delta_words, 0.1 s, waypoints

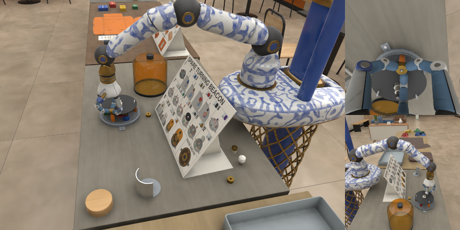R -229 659 885, 0 100 -1, -77 1 64, 18, tips 0 -18 131, 14 8 132, -12 11 132. Base. Camera 722, 2 60 80, 100 -4 0

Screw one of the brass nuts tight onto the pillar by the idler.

R right 3 up 1 cw 39 tipright 1 close 15t500509494i484492487m513488488 B500500501
